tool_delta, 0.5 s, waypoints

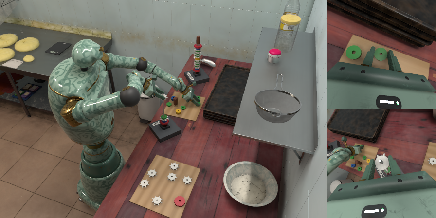R -48 1016 1277, 72 69 12, 13 4 -99, 37. L 196 1292 1525, 69 71 -14, -21 0 -98, 36. Base. Camera 2120, -3 66 75, 100 4 0

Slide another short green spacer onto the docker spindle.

R430501567499499499497 L500500500500500500494 B500500500
